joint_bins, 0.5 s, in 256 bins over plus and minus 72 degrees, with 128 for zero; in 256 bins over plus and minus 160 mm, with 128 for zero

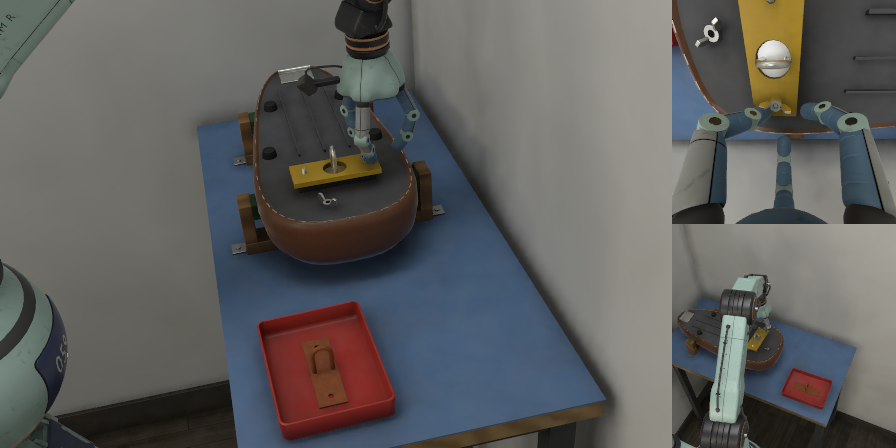R joints -18 38 81 -3 53 -41, 542 177 151, 1 0 -100, 50 87 0, 42, tips 0 -26 145, 26 15 147, -26 15 146. Torso joints 276. Base. Camera 342 -882 767, 10 82 -57, 98 -18 -10

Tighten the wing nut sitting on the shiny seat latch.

128 124 136 128 124 128 82 128 126 129 128 128 128 128 128 128 128 128 128 128
